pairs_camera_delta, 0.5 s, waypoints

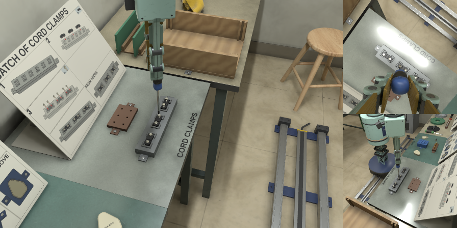R -42 -123 829, 0 70 72, 21 70 -68, 32. Camera 726, 0 -70 -71

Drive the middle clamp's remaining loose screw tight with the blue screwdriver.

position x=+3 y=+2 z=-3 rotation rx=-0.2 ry=-32.2 rz=-33.3 grip=-32
